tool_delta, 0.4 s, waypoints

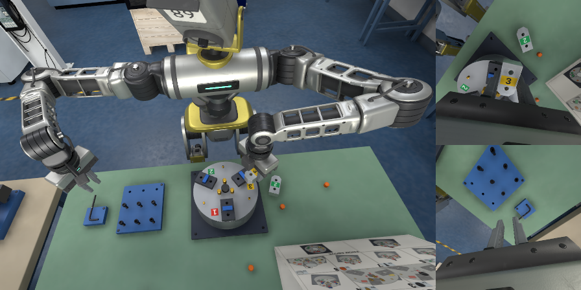R -406 576 287, 0 100 1, -44 0 -90, 20. L 80 606 328, 1 100 0, 58 0 -81, 35. Base. Camera 757, -5 81 58, 100 6 0

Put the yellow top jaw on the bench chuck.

R500501499500500500500 L477469505500499503490 B500500500
